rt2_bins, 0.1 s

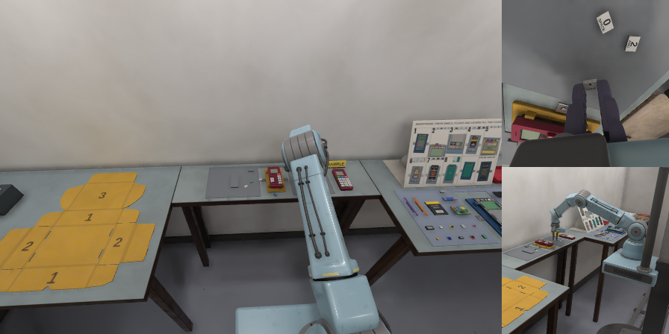R 707 -91 836, 0 0 -100, -80 -59 0, 13. Camera 23 181 1536, 73 -4 -68, -5 -100 0

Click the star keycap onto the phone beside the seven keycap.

0 124 139 135 128 128 145 231
